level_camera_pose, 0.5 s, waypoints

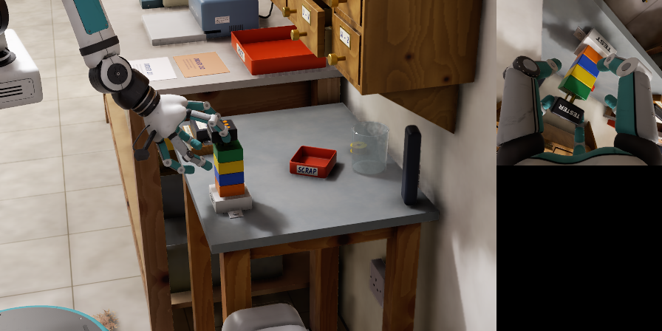R -108 734 1535, 69 71 14, -1 -18 98, 97, tips 0 -56 147, 53 -17 147, 33 46 147, -33 47 146, -53 -16 146. Base. Camera 872, -1 45 89, 100 3 0
R473683634569571514499482598097t500500500i500500500m500500500r500500500l500500500 B500500500

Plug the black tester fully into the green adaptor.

R473682634566574513499484599093t500499500r502494500l508503500
